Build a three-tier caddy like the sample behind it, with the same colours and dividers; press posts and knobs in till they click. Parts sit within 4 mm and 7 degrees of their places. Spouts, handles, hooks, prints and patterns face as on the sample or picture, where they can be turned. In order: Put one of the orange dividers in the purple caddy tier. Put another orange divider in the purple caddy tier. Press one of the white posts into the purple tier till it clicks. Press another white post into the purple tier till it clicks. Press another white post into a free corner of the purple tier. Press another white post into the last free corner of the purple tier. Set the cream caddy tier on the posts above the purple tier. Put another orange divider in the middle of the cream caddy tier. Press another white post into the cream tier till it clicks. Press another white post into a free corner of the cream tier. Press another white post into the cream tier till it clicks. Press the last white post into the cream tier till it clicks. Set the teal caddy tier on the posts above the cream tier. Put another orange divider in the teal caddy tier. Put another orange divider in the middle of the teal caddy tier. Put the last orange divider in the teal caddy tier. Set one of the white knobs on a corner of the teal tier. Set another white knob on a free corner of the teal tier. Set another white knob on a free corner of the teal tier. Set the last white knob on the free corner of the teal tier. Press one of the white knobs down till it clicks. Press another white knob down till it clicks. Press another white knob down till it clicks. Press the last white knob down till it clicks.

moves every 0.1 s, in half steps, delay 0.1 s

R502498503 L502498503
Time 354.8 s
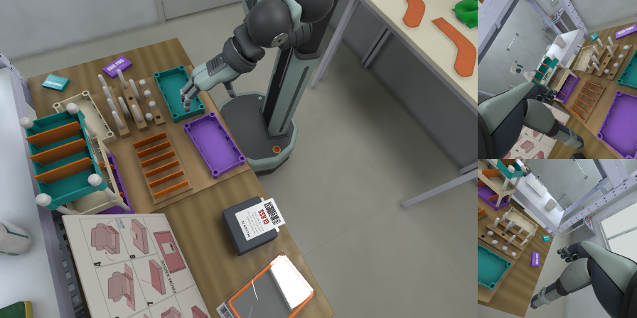C564 R456607439500600500403500477081t513490603i518589604m503590605r489590602e497555509 L494614346500600500597500523080t513510603i518411604m503411605r489410602e522554410

B500503502
B499510507
B497521514
B496531522
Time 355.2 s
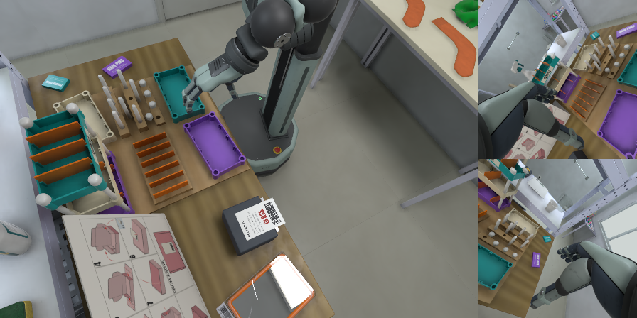C564 R458607435500600499403500476081t513490603i518589604m503590605r489590602e498555504 L497614343500600500597500525080t513510603i518411604m503411605r489410602e524553406

B495541528
B494548533
R503500496 B492554537
B491558540
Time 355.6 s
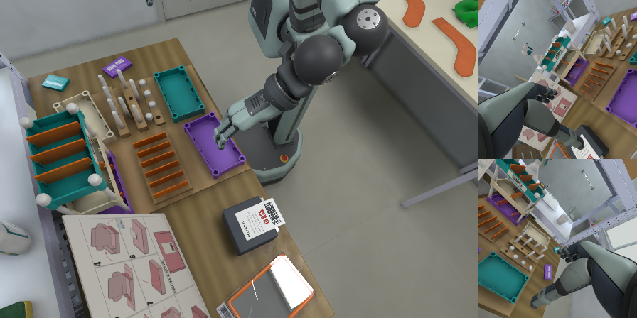C564 R470607407500600500406500467081t513490603i518589604m503590605r489590602e502555481 L517614318500600500594500534080t513510603i518411604m503411605r489410602e538553385

B491560542
B491560542
B492559541
B492555538
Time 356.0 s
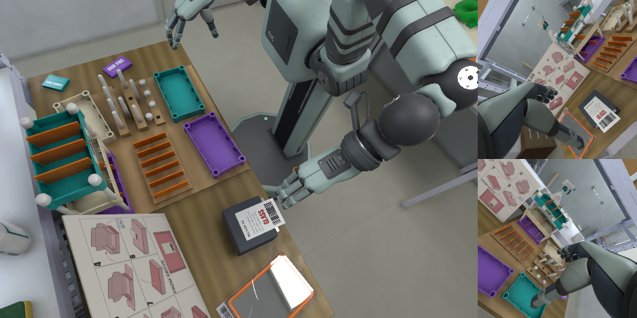C564 R492607369500600500411500454081t513490603i518589604m503590605r489590602e512555451 L551614289500600500589500546080t513510603i518411604m503411605r489410602e559553361

B493549534
B494543530
B496535524
B497525517
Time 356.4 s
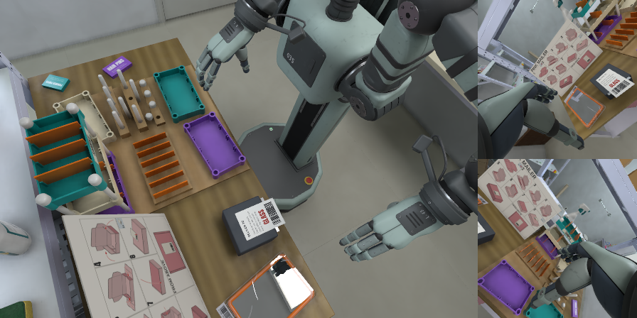C564 R506607351500600500415500447081t513490603i518589604m503590605r489590602e521555431 L571614275500600500585500553080t513510603i518411604m503411605r489410602e576553345

B498514510
hold
hold
hold
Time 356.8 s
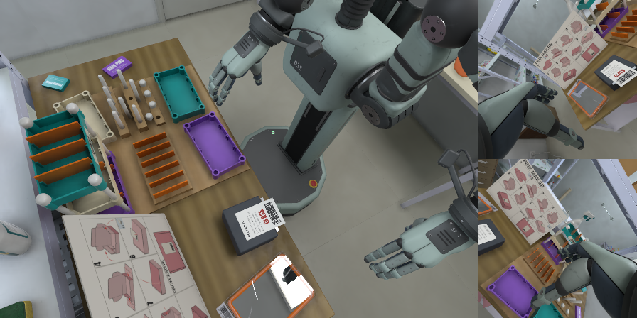C564 R508607347500600499416500446081t513490603i518589604m503590605r489590602e523555427 L575614272500600500584500554080t513510603i518411604m503411605r489410602e580553342

hold
hold
hold
hold
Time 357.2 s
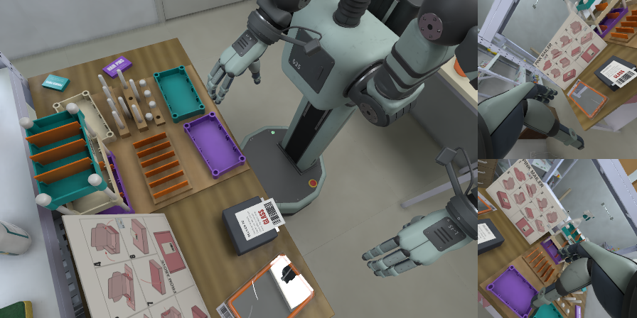C564 R509607347500600500416500446081t513490603i518589604m503590605r489590602e523555426 L575614271500600500584500554080t513510603i518411604m503411605r489410602e580554341

hold
R497492504
R496488500t500502501i500498501m500498500r500498500
R495492496500494500500t500505501i500495501m500495500r500495500
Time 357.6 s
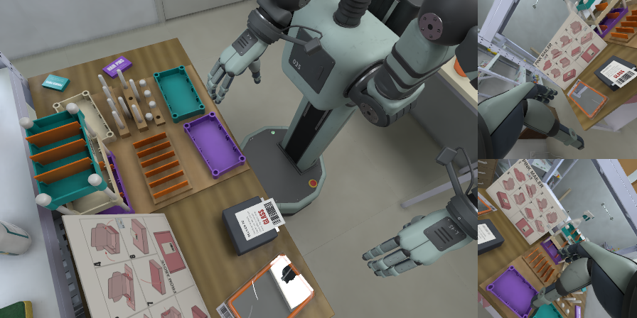C564 R508606347500600500416500446081t513490603i518589604m503589605r489589602e524555426 L575614272500600500584500554080t513510603i518411604m503411605r489410602e580553341

R493504495500488500500t500508501i500492501m500492500r500492500 L503500501
R484520493500480500500t500510500i500490500m500490500r500490500
R475534489500474500500t500511500i500490500m500489500r500489500
R468544484500468500500t500511500i500490500m500489500r500489500
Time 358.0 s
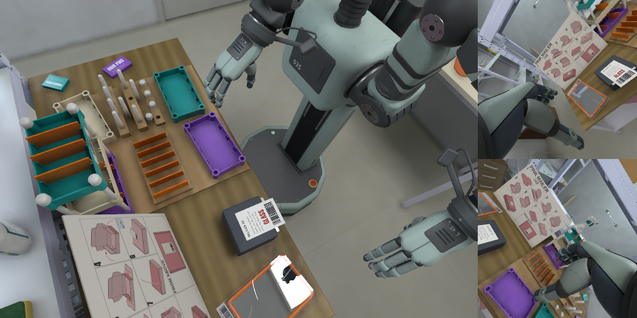C564 R505610344500600500424500435064t513501604i518577605m503578605r490578602e518556427 L575614272500600500584500554080t513510603i518411604m503411605r489410602e580554341

R463550479500464500500t500511500i500490500m500489500r500489500
R462554478499462498500t500511500i500489500m500488500r500489500
R464554477497460499500t500511500i500489500m500488500r500489500
R464552477498460501500t500510500i500488500m500488500r500489500
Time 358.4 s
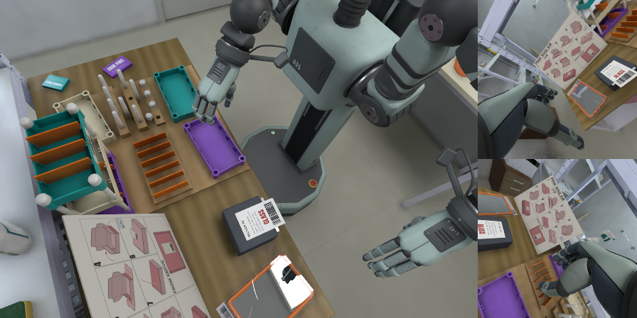C564 R496622338500600500448500415034t513515604i518563605m503562605r490563602e505562428 L575614272500600500584500554080t513510603i518411604m503411605r489410602e580554341

R462552478500462500500t500510500i500489500m500489500r500489500
R462552478500462500500t500508500i500495500m500495500r500495500
R462552478497462499500t500503500i500496500m500496500r500496500
R462552478497462499500t500499500m500499500
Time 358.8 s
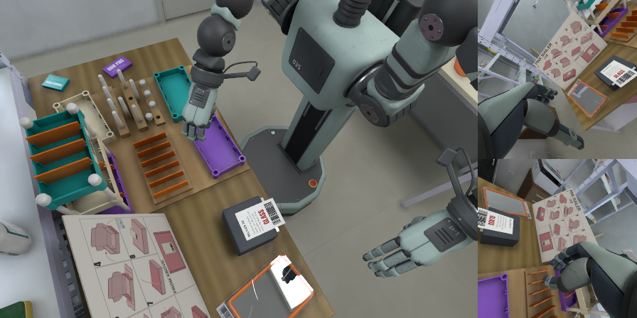C564 R489632333500600500470500405019t513523605i518555606m503555605r490556602e495570426 L575614272500600500584500554080t513510603i518411604m503411605r489410602e580553341

R462552478500462500500t501506498i500494498m500497499
R464552477500460500500t500501500i500499500m500499500
R464552477498460501500t500503500i500499500m500499500
R464552477498462501500t500508498i500496499m500498499
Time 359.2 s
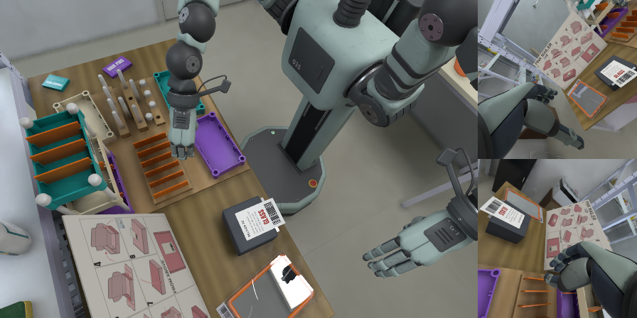C564 R480645327500600500502500400014t513525604i518552605m503553605r490554602e488580421 L575614272500600500584500554080t513510603i518411604m503411605r489410602e580553341

R462552478500462500500t499500500i500502500m500501500
R463550479500462500500
R466548480498462501500i500504501
R472540483498462501500t500498501
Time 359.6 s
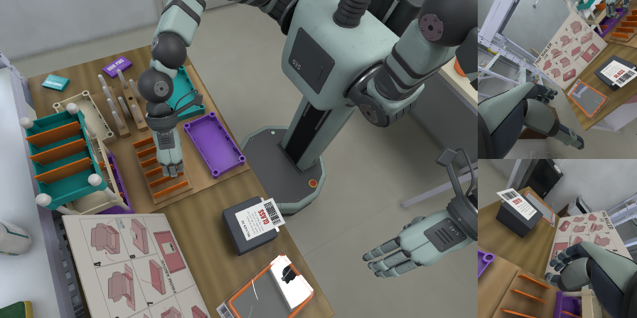C564 R473654322500600500526500403015t512526604i518553605m503554605r490554602e486590413 L575614272500600500584500554080t513510603i518411604m503411605r489410602e580553341

R480534488500464500500
R483534491500474500500
R486540492500484500500
R486560492
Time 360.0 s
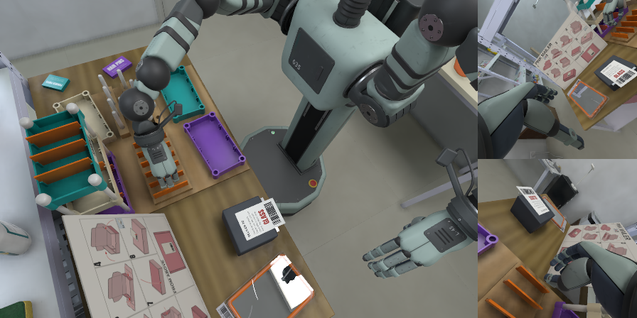C564 R469662319500600500545500411016t512525605i518554605m503554605r490554602e486600405 L575614272500600500584500554080t513510603i518411604m503411605r489410602e580553341

R487574493
R492564498
R498540501
R501516502498500501500
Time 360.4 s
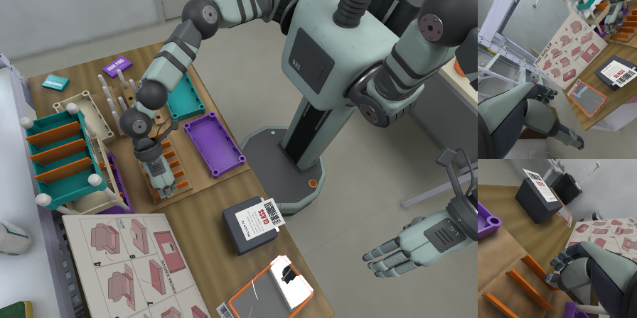C564 R467676318500600500545500411016t512525605i518554605m503554605r490554602e486610401 L575614272500600500584500554080t513510603i518411604m503411605r489410602e580553341

R502504503
hold
hold
hold
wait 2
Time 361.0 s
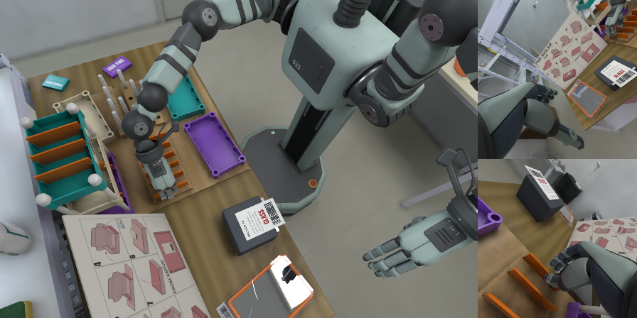C564 R467676318500600500545500411016t512525605i518554605m503554605r490554602e486610401 L575614272500600500584500554080t513510603i518411604m503411605r489410602e580553341

hold
R500498504
R501496506
hold
R503498505
hold
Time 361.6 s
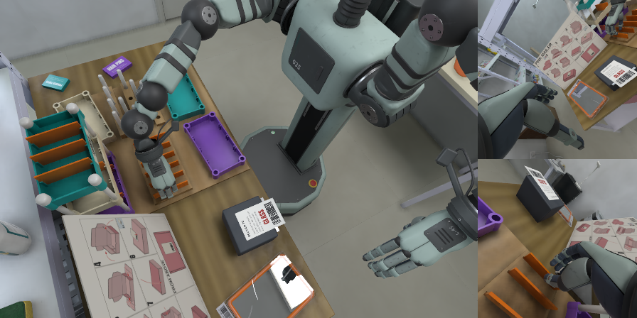C564 R467676318500600500545500411016t512525605i518554605m503554605r490554602e486609402 L575614272500600500584500554080t513510603i518411604m503411605r489410602e580553341

hold
R502508499
R504518495t500502500i500498500m500498500r500498500
R505526497i500499500m500499500r500496500
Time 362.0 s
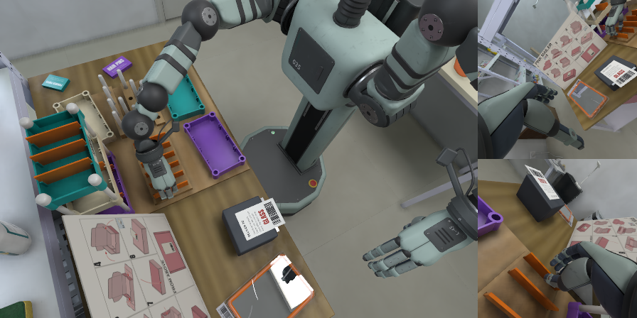C564 R467678318500600500545500411015t512526605i518553605m503554605r490554602e486611401 L575614272500600500584500554080t513510603i518411604m503411605r489410602e580553341

R503524501t501506498i500497499m500499499r500497500
R502516503t500502500i500498500m500499500
Rt500502500i500499500
Rt500504499i500498499m500499500
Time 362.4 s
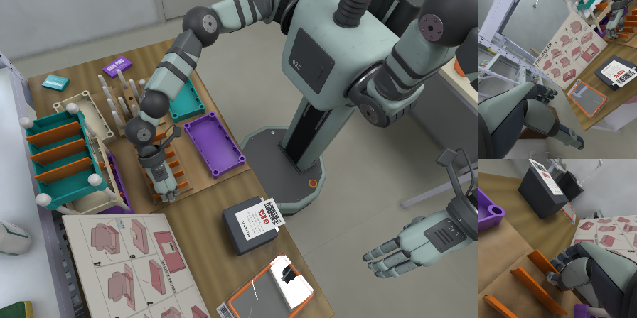C564 R467681317500600500545500411010t513529604i518551605m503552605r490551602e486613400 L575614272500600500584500554080t513510603i518411604m503411605r489410602e580553341

Rt500499500i500499500m500499500r500498500
Rt500502500i500496500m500496500r500495500
Rt500502501i500498501m500496500r500495500
Ri500496500m500495500r500494500
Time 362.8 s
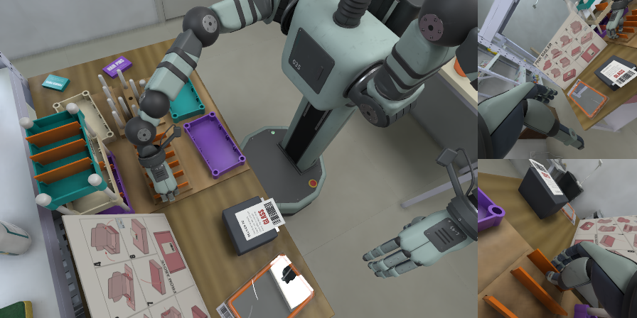C564 R467681317500600500545500411005t513531604i518548605m503549605r490547602e486613400 L575614272500600500584500554080t513510603i518411604m503411605r489410602e580553341

Rt500504500i500495500m500495500r500495500
Rt499500500i500495500m500495500r500499500
Ri500495500m500495500r500500499
Rt500506498i500499499m500500499r500498499
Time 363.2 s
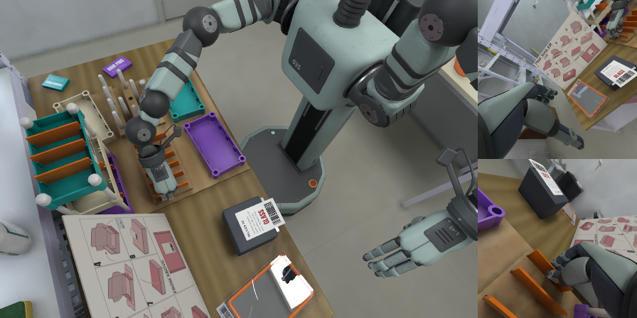C564 R467681317500600500545500411001t512530605i518544606m503544606r489545603e486613400 L575614272500600500584500554080t513510603i518411604m503411605r489410602e580553341

R502498503t501511497i500498498
R499486503i500498498r500499500
R500472504t501511497i500497498m500498499r500498499
R506450506
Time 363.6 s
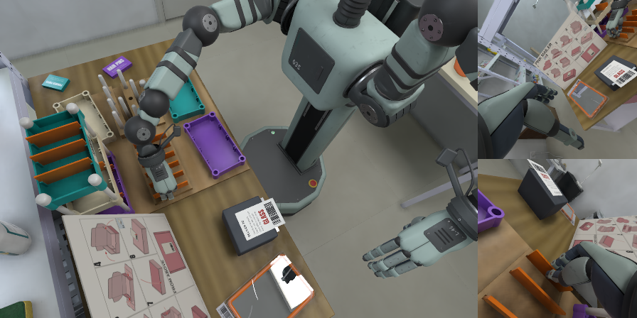C564 R467679317500600500545500411000t513532605i518543606m503545605r489544603e486612400 L575614272500600500584500554080t513510603i518411604m503411605r489410602e580553341

R511438512
R526446527500496500500i499497498m500498500
R545466544499492498500e481452547
R566478560498490497500e474454565
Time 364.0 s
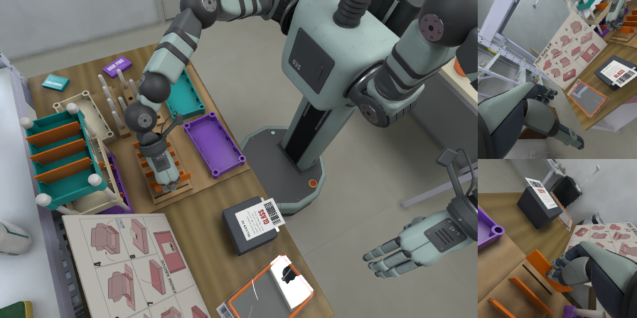C564 R473669322500600499548499412000t512532605i517543606m503544605r489544602e484601407 L575614272500600500584500554080t513510603i518411604m503411605r489410602e580553341

R579484571501488497500e477454570
R584488577501488497500e484456569
R586490576499486498500e489464561
R584490572498486497500
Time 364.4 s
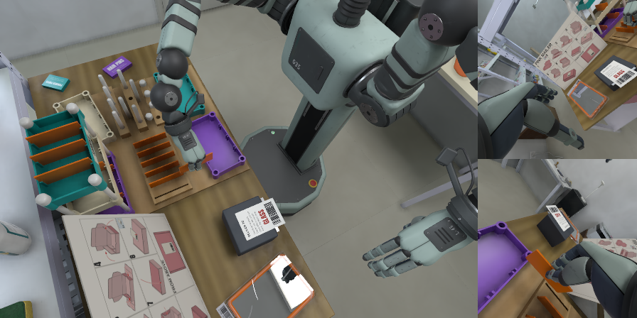C564 R489666337501600499555498417000t512532605i517543606m503544605r489543602e480591422 L575614272500600500584500554080t513510603i518411604m503411605r489410602e580554341

R576494565500488496500
R556510551501492497500
R538528536502494499500
R520534519
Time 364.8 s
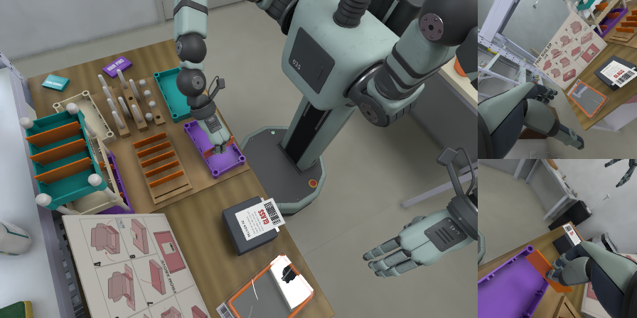C564 R502669348503600499561498421000t512532605i517543606m503544605r489543602e479589429 L575614272500600500584500554080t513510603i518411604m503411605r489410602e580554341

R508530507
R504516503
R502506503
hold
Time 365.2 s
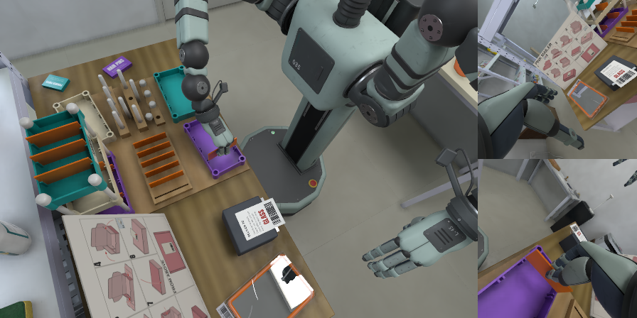C564 R503672348503600499561498421000t512532605i517543606m503544605r489543602e479590428 L575614272500600500584500554080t513510603i518411604m503411605r489410602e580554341

hold
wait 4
R501498502
R500498500
Rr501500500
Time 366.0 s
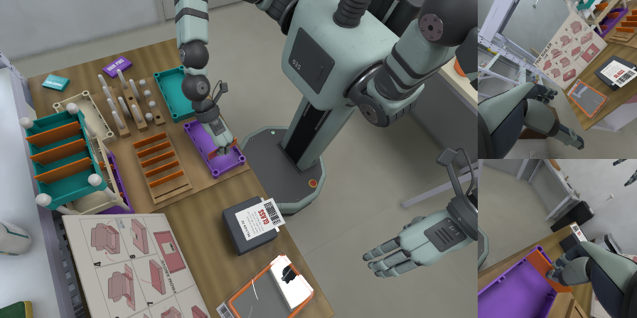C564 R502672348503600499561498421000t512532605i517543606m503544605r489543602e479590428 L575614272500600500584500554080t513510603i518411604m503411605r489410602e580554341

hold
hold
R499502503498504501500
R498506501499508503500
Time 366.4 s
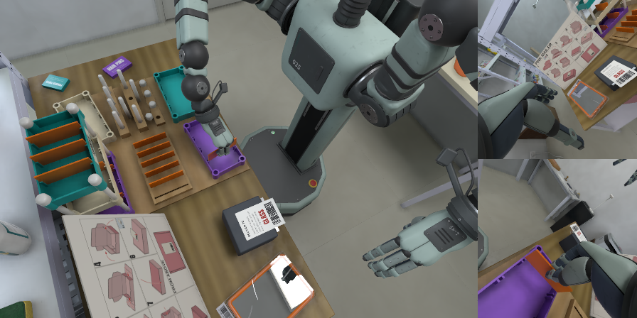C564 R502673348503600499560498420000t512532605i517543606m503544605r490544602e479591428 L575614272500600500584500554080t513510603i518411604m503411605r489410602e580554341

R497506502501510502500
R499506503502508503500
hold
R501500502500502500500
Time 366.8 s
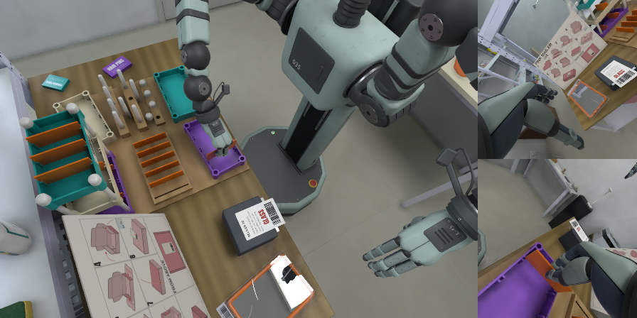C564 R502674348501600500556500417000t512532605i517543606m503544605r490544602e479590428 L575614272500600500584500554080t513510603i518411604m503411605r489410602e580554341

hold
hold
hold
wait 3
R500500504498502501500
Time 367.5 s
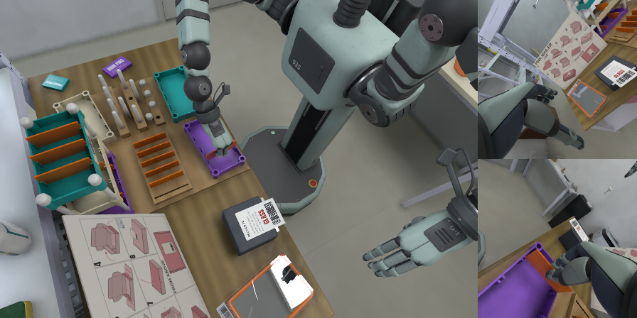C564 R502674348501600500555499417000t512532605i517543606m503544605r490544602e479591428 L575614272500600500584500554080t513510603i518411604m503411605r489410602e580554341

R500504504497502502500
R500508504
R502510503
R501512502
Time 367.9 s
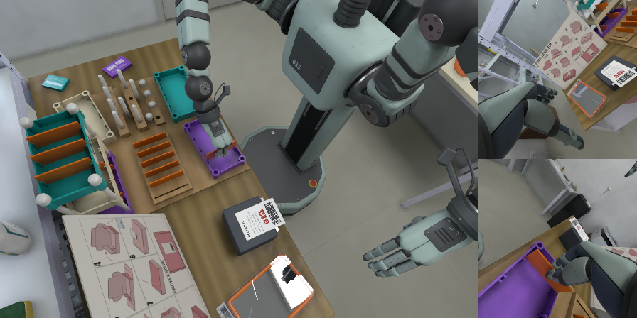C564 R502676348500600498555498416000t513532605i517544606m503544605r490544602e478591429 L575614272500600500584500554080t513510603i518411604m503411605r489410602e580554341

R501512502
R498512501
R499512503
R499512503
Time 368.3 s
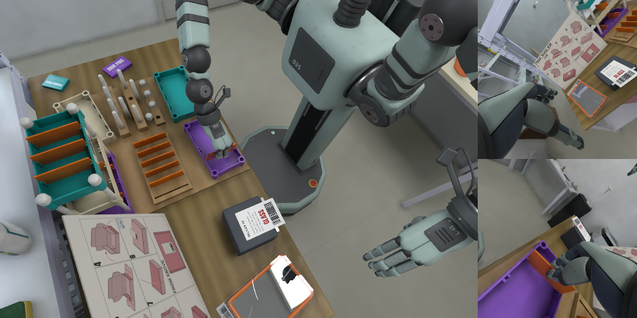C564 R502678348500600498555498416000t513532605i517544606m503544605r490544602e478593428 L575614272500600500584500554080t513510603i518411604m503411605r489410602e580554341

R501498502t501510497i500496498m500498499r499501500
hold
R501498502i500496498r500499500
hold
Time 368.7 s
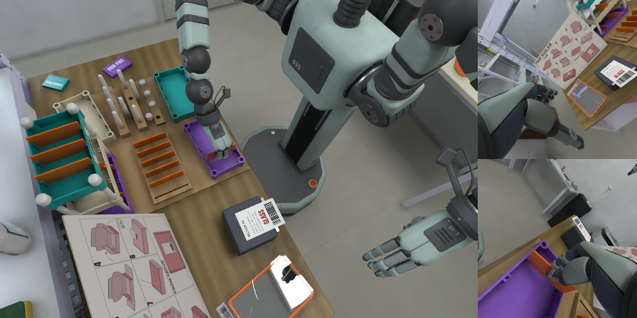C564 R502678348500600498555498416000t513532605i517543606m503544605r489545602e478593428 L575614272500600500584500554080t513510603i518411604m503411605r489410602e580554341

hold
hold
hold
R499488503
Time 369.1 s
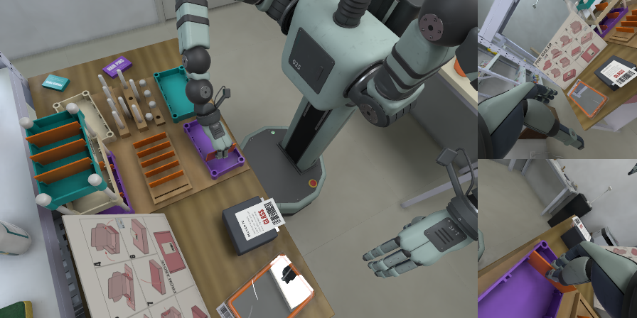C564 R502678348500600498555498416000t513532605i517543606m503544605r490544602e478593428 L575614272500600500584500554080t513510603i518411604m503411605r489410602e580554341

R500476504
R502468503501500502500
R502470503
R502482503
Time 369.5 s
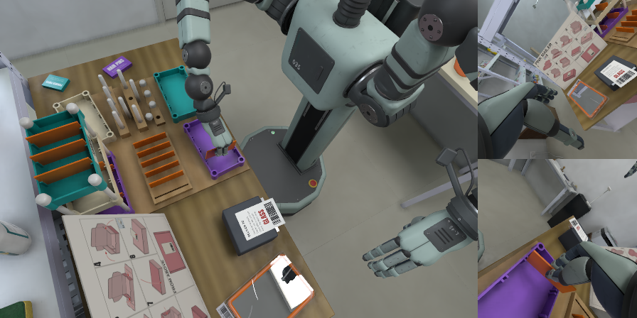C564 R502673348500600499555499416000t513532605i517543606m503544605r490544602e479589429 L575614272500600500584500554080t513510603i518411604m503411605r489410602e580554341

R501492502
hold
hold
hold
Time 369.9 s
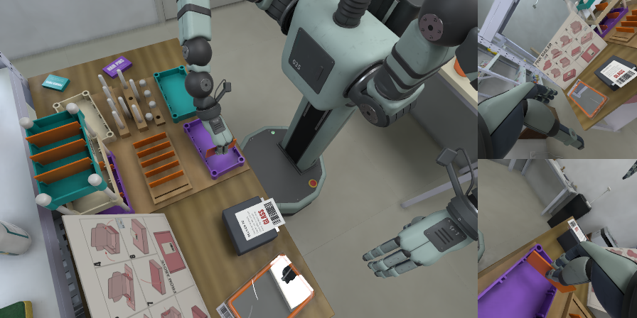C564 R502672348500600499555499416000t513532605i517543606m503544605r490544603e479589429 L575614272500600500584500554080t513510603i518411604m503411605r489410602e580554341

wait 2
R501502502503500496500i500497498m501497498
R498502501505500493500
R497504499509500491500
R496506497509502488500
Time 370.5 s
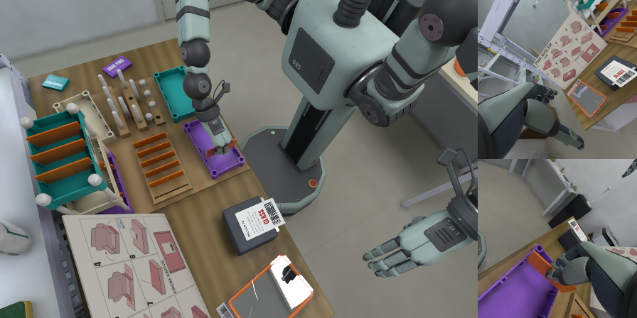C564 R501673348504600502555500416000t513532605i518543606m504544605r490544602e479590428 L575614272500600500584500554080t513510603i518411604m503411605r489410602e580554341

R496506497511502487500
R496506497511500487500
R497504499509500491500
R500504500505502493500
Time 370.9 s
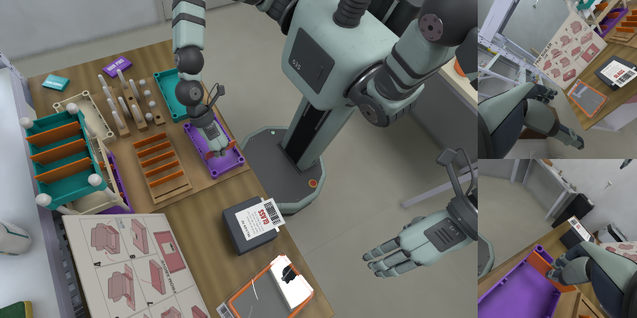C564 R501674347513599510554501416000t513532605i518543606m504544605r490544602e478593425 L575614272500600500584500554080t513510603i518411604m503411605r489410602e580554341

R500502500503502496500
hold
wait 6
R502500503501500502500
R502504503
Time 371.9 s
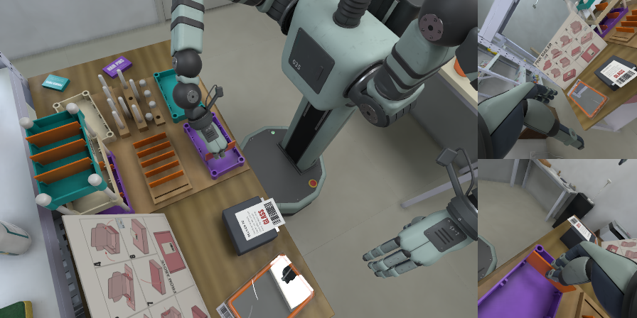C564 R501674347515598511553502415000t513532605i518543606m504544605r490544602e478593424 L575614272500600500584500554080t513510603i518411604m503411605r489410602e580554341

R502508503
R499510503
R499512503
R501512502
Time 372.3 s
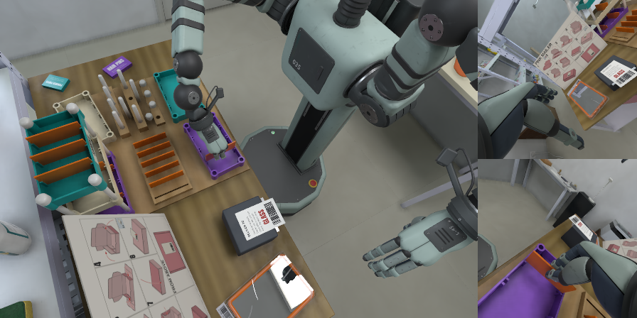C564 R501676347514598512553502415000t513532605i518543606m504544605r490544602e478594424 L575614272500600500584500554080t513510603i518411604m503411605r489410602e580554341

R501510502
R501510502
R502510503
R502510503
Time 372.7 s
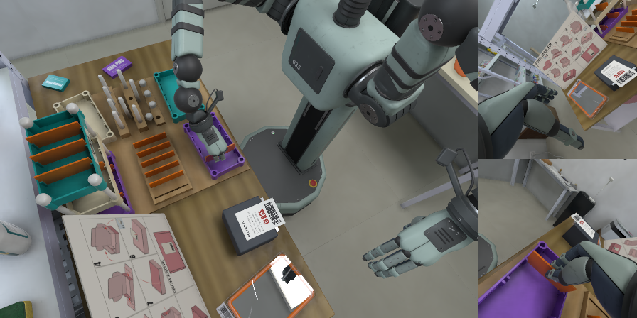C564 R501679347514598512553502415000t513532605i518543606m504544605r490544602e478596423 L575614272500600500584500554080t513510603i518411604m503411605r489410602e580554341

R499510503
R499510503
hold
R502502503
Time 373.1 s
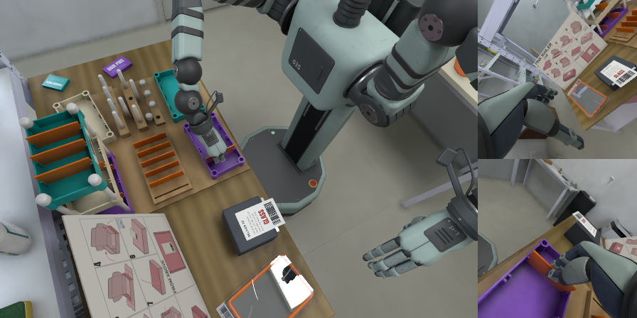C564 R501681347514598512553502415000t513532605i518543606m504544605r490544602e478597423 L575614272500600500584500554080t513510603i518411604m503411605r489410602e580554341

hold
hold
Rt502509498i500499500m500498500
Rt501503499m500499500
Rt500499500i500501500m500500499r500501500
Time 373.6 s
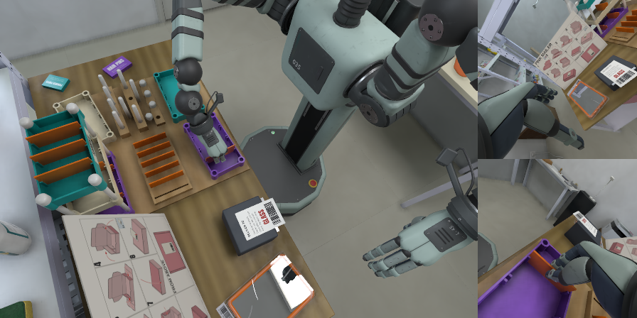C564 R501681347514598512553502415000t513532605i518544606m504544605r490544602e478597423 L575614272500600500584500554080t513510603i518411604m503411605r489410602e580554341

Rm500500499
Rt500499500m500501500r500502500
Ri500502500m500502500
Rt500498499i500505501m500503500r500503500
Rt500495499i500510500m500507500r500506500
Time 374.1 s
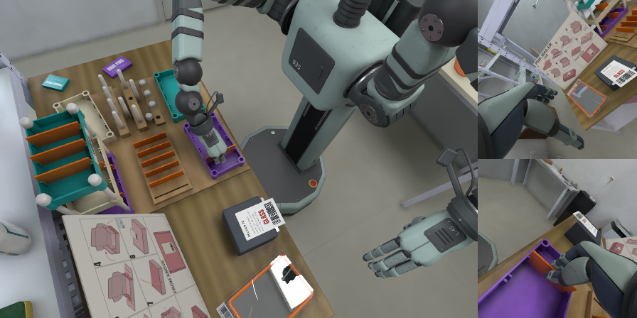C564 R501681347514598512553502415003t513529605i517543606m504546604r490546602e478597423 L575614272500600500584500554080t513510603i518411604m503411605r489410602e580554341

Rt500493499i500515499m500508501r500508500
Rt500496500i500511498
Rt500499500i500504499m500503501
Rt500501500i500499500
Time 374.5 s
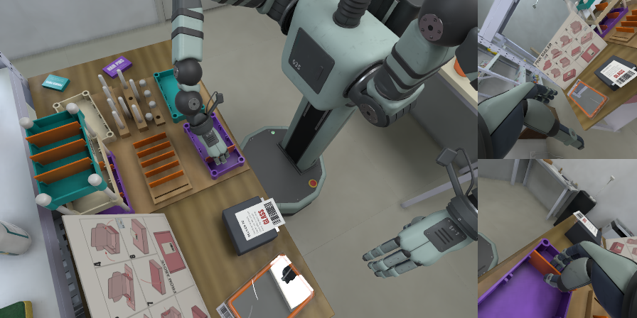C564 R501682347514598512553502415018t513524605i517556605m504553605r490553602e478597423 L575614272500600500584500554080t513510603i518411604m503411605r489410602e580554341

hold
R500488500
R500474500i500499500
R496462500
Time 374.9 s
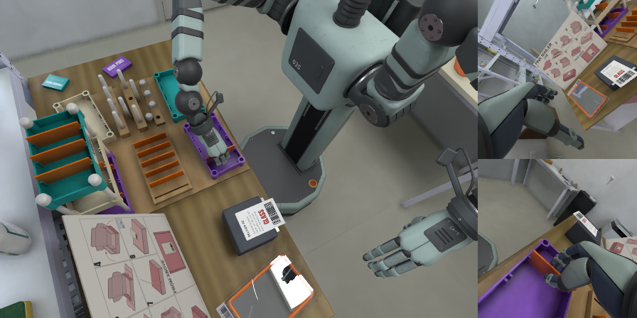C564 R501680347514598512553502415016t513525605i517554605m504554606r490554602e478595423 L575614272500600500584500554080t513510603i518411604m503411605r489410602e580554341

R489460497
R471468484497502504500
R453482474495504507500
R430490461493506508500
